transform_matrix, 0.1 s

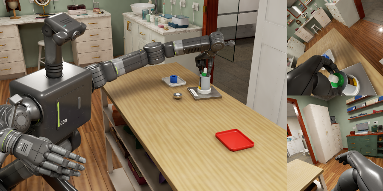R 391 -303 226, 50 65 -58, 87 -42 28, 96, tips 15 -12 123, 21 106 124, 4 106 125, -13 107 122, -28 104 102. L 405 718 126, 0 0 -100, 77 -64 0, 34, tips 12 -21 124, 24 -70 125, 6 -70 125, -10 -43 56, -22 -42 51. Base. Camera 889 -785 699, -46 79 -41, 87 49 -2
right matrix: 0.064 0.866 0.496 0.391 0.638 -0.418 0.647 -0.303 0.767 0.276 -0.579 0.226; gripper: 0.096; thumb: 0.015 -0.012 0.123; index: 0.021 0.106 0.124; middle: 0.004 0.106 0.125; ring: -0.013 0.107 0.122; little: -0.028 0.104 0.102
left matrix: 0.644 0.765 0.003 0.405 0.765 -0.644 -0.003 0.718 0.000 0.004 -1.000 0.126; gripper: 0.034; thumb: 0.012 -0.021 0.124; index: 0.024 -0.070 0.125; middle: 0.006 -0.070 0.125; ring: -0.010 -0.043 0.056; little: -0.022 -0.042 0.051
base: 0.000 0.000 0.000

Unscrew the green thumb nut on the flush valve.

right matrix: 0.063 0.866 0.497 0.391 0.638 -0.418 0.647 -0.303 0.768 0.276 -0.578 0.227
left matrix: 0.553 0.833 0.002 0.406 0.833 -0.553 -0.003 0.717 -0.001 0.004 -1.000 0.127; gripper: 0.044; thumb: 0.013 -0.014 0.124; index: 0.024 -0.078 0.125; middle: 0.006 -0.078 0.125; ring: -0.010 -0.041 0.058; little: -0.022 -0.041 0.053
base: 0.000 0.000 0.001
